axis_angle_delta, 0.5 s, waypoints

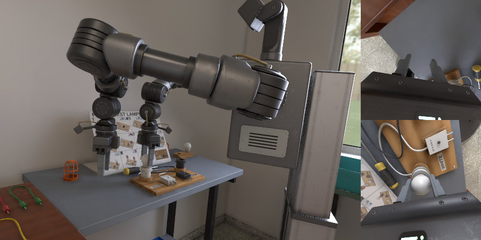R 478 -64 97, 0 0 -100, -81 59 0, 44. L 531 159 117, 0 0 -100, 35 -94 0, 50. Base. Camera 63 834 403, 30 -95 -12, -95 -31 9

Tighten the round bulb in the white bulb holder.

right position: 0.1 0.0 0.0; rotation: 0.04 -0.03 -1.00 9.3; gripper: 3.9
left position: 0.0 0.0 0.0; rotation: 0.20 -0.93 -0.30 0.1
base: 0.0 0.0 0.0
